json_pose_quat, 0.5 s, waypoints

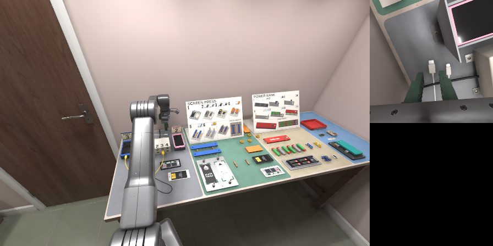R 703 -378 875, 0 0 -100, -83 55 0, 27. Base. Camera -92 -48 1516, 70 -43 -58, -52 -85 0
{"arm": {"position": [0.703, -0.378, 0.875], "rotation": [0.002, -0.474, 0.880, 0.000], "gripper": 0.027}, "base": [0.000, 0.000, 0.000]}

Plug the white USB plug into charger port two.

{"arm": {"position": [0.709, -0.368, 0.812], "rotation": [0.001, -0.468, 0.884, 0.001]}}
